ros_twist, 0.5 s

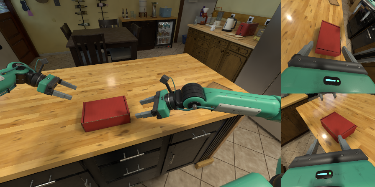R 485 -135 184, 44 75 -50, 87 -50 2, 68. L 696 156 182, -15 -82 -56, -98 4 19, 101. Base. Head -17 39. Camera 137 -26 562, 74 -23 -63, -30 -96 0

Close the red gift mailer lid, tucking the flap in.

finished: true
